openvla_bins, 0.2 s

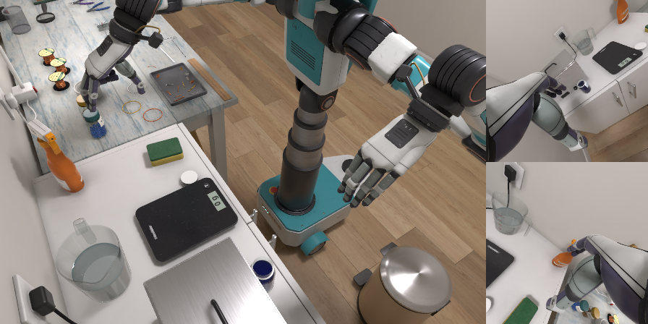R -285 -144 791, 0 65 76, -86 39 -34, 93, tips 15 -10 122, 24 103 119, 6 105 123, -9 32 82, -19 33 74. L 226 29 637, 0 65 76, 86 -39 34, 93, tips 15 10 122, 21 -103 119, 4 -105 123, -13 -106 119, -28 -102 98. Camera 782, 0 -65 -76

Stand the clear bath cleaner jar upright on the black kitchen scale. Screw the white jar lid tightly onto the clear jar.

129 128 128 128 128 128 255 128 130 128 128 127 128 129 126 128 128 128 125 128 128 125 128 128 128 128 127 128 255 128 126 128 128 129 128 128 130 128 128 130 128 128 129 128
